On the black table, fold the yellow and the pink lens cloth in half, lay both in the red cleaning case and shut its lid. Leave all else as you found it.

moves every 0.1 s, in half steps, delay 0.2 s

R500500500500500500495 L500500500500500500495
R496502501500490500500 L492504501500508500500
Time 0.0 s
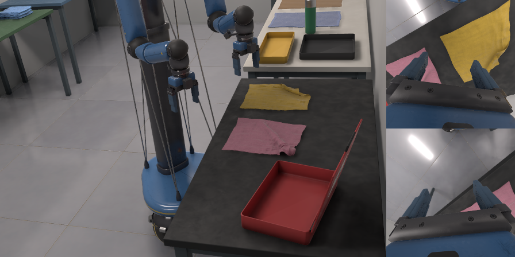C528 R468698663500600500578500562094e423655727 L533686708500600500578500563094e509652780

R490504506500476500491 L477510502500522500491
R485506510500468500500 L468516502500532500500
R485508510500466500495 L466516501500534500495
R484508508500466500500 L466516501500532500500
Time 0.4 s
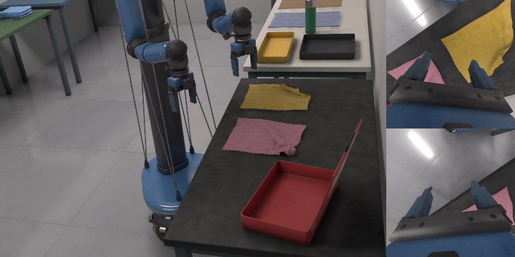C528 R467699664500600500568500573085e422655729 L529688708500600500586500551085e508653782

R484508508500464500495 L467518502500532500495
R486508508500464500500 L467518502500534500500
R486508508500466500495 L467516502500534500495
R485508510500466500500 L466516501500534500500
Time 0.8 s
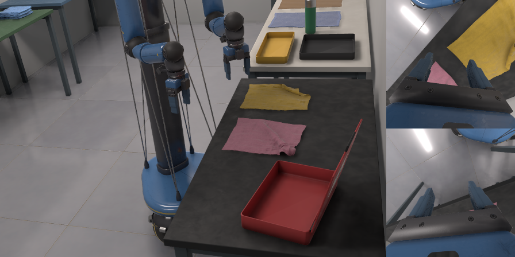C528 R463701666500600500546500589075e420655732 L522692708500600500596500527075e506653784

R485506510500466500495 L467516502500532500495
R486506508500464500500 L467516502500532500500
R486508508500464500496 L466518501501534502496
R484508508500466500500 L468518500501534502500
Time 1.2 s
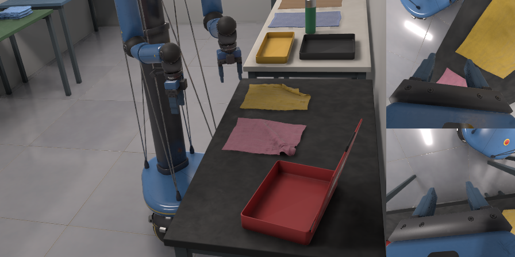C528 R460702668500600500520500598065e418655735 L514696709501600500600499502065e504654786

R484508508500466500495 L468516502498532501495
R487508510500466500500 L467516502498532501500
R485508510500466500495 L467516502500534500495
R484508508500464500500 L466516501500534500500
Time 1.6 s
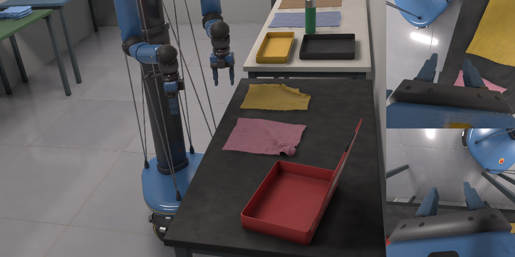C528 R457704670500600500494500600056e416655738 L507699709500600500597500477056e502654788

R486506508500464500495 L467518502500532500495
R486506508498466501500 L467518502500532500500
R484508508498466501496 L466516501500532500496
R485508510500466500500 L466516501501534502500
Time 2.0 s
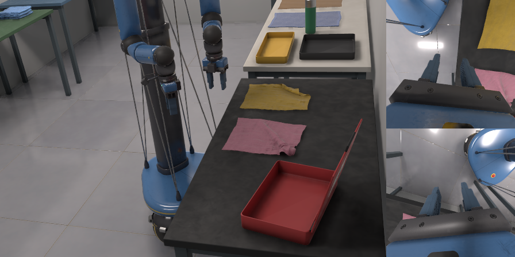C528 R453706672500600500467500594046e414655741 L499703709500600500588500453046e501654789

R485508510500466500495 L468516502501534502495
R486508508500466500500 L468516502498532501500
R486508508500466500500 L468516502500532500500
R490506506500474500500 L477512501500524500500
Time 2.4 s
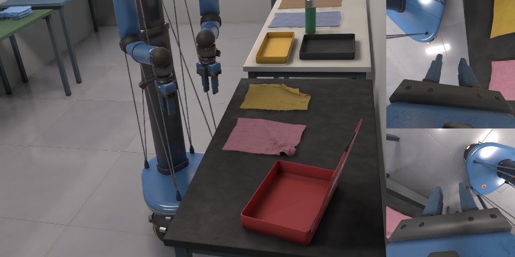C528 R450708674500600500443500582037e413655744 L492707710500600500573500432037e500654789

L489504500
hold
hold
hold
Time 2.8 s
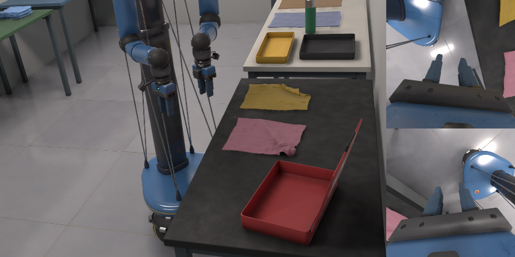C528 R449709675500600500434500575037e412655746 L489709710500600500565500424037e500654789

B502497504
B507490515
B514480529
B522471542
B529464554
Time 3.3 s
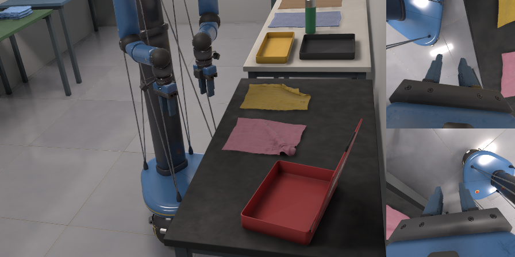C528 R451708672500600499432501573037e412655743 L490708709500600499568500427037e499654788

B533458563
B536454569
B538453571
B538454571
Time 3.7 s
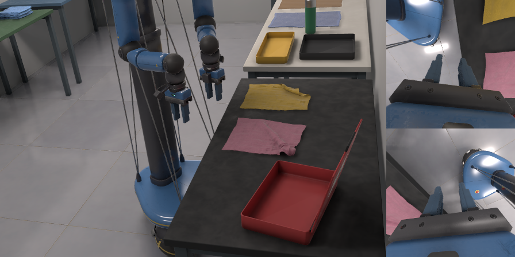C528 R469709650500600500419500559037e417655711 L500709694500600500581500442037e492654773

B535457568
B531461562
B527466552
B521473541
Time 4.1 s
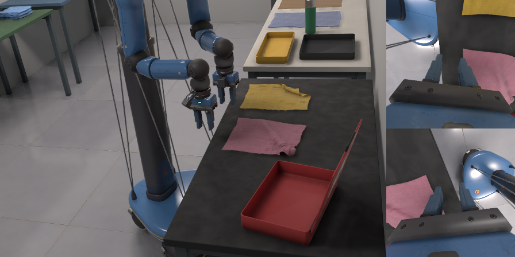C528 R492709633500600500409500540037e429655682 L513709682500600500592500460037e489654759

B513482528
R498496505 B506492513
hold
hold
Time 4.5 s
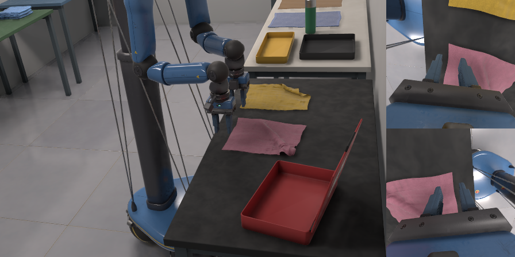C528 R503709627500600500405500532037e436655670 L520709677500600500595500468037e489654752

hold
hold
hold
hold
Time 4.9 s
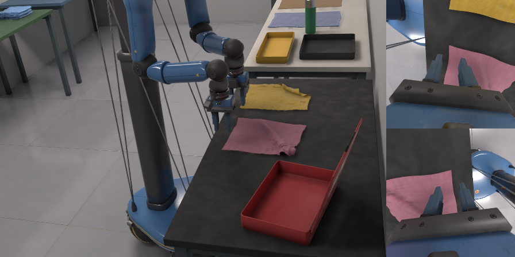C528 R503708628500600500405500532037e435655671 L520709679500600500595500468037e489654752

hold
hold
hold
R499518503499500498500 L500520500499500498500
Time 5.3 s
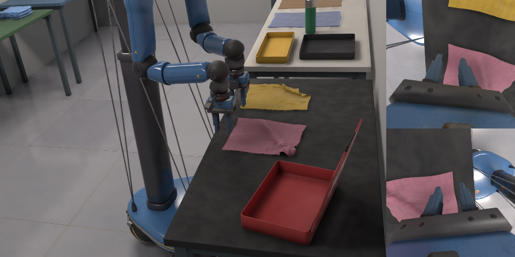C528 R503709627500600500405500532037e436655671 L520709678500600500595500468037e489654752

R500542500499500496500 L499540498499500496500
R500556500498500494500 L499552496498502494500
R500556500497500493500 L501556497497502493500
R499546503 L500548500
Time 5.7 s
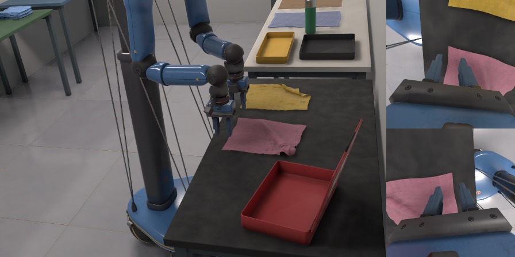C528 R503716628503600499405503532037e434654671 L520716678503600499595497467037e489654753

R499536503 L498536501
R500530500 L500528500
R500524500 L500524500
R500514500 L502514499
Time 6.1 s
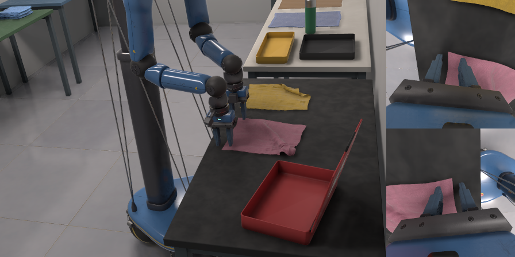C528 R503725628505600498405505532037e434654672 L520725678505600498594495467037e489654753

hold
hold
R507502497500502500482 L509504496499500498482
R517500493500502500463 L517502493499500498463
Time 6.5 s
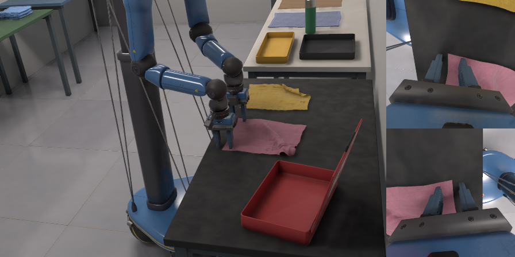C528 R503727628505600498405505532037e434654672 L520726678504600498594495467037e489654752

R524500490499500498500 L524502490
R524500490 L524502490
R516500496 L517502495
L506502498
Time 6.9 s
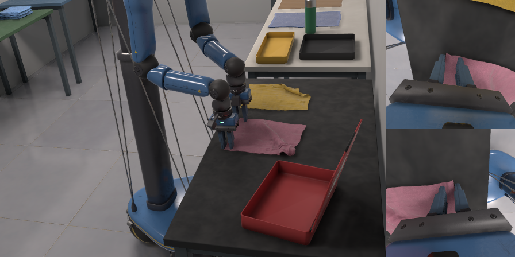C528 R507727627505600498406505532006e437655669 L524726676505600498594495467012e490654750

hold
hold
hold
R504476499501500502500 L504478500501500502500
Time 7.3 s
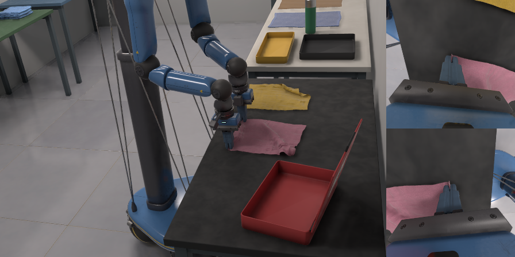C528 R507727627505600498406505533002e438655669 L524726676505600498594494467002e491654749

R509450496 L510452498
R522432491499500498500 L521432494499500498500
R534422489497500493500 L534420489497500493500
R542416486496500489500 L544416485497500488500
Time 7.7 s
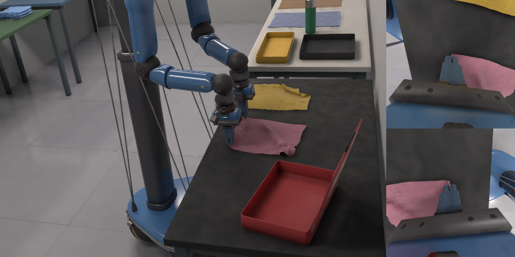C528 R510717626505600498406506533002e439655668 L527717675505600498594494467002e491654749

R547416484497500488500 L547418484497500486500
R549418483497500486500 L549418483495500487500
R549418483495500487500 L549416483495500487500
R550418485495500487500 L550416485497500486500
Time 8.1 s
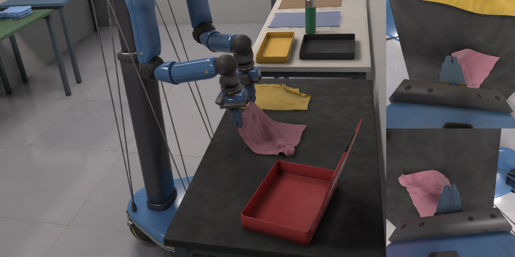C528 R520699622515599495407515532002e444655665 L537699672514599494593484468002e493653746

R550416485497500486500 L549418483497500486500
R549416483497500486500 L547418484497498486500
R549416483495500487500 L547416484497500486500
R549418483495500487500 L549416483495500487500
